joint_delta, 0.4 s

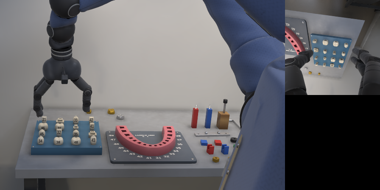R joints -37 141 37 115 -72 19 120, 699 -396 960, 8 -23 -97, 87 49 -4, 120, tips 0 -72 177, 15 70 178, -15 70 178. Torso joints 509. Base. Camera 94 777 1420, 27 -92 -30, -95 -31 7

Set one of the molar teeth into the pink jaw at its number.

R485508495486498489527501t500499500i500501500m500501500 B500500500
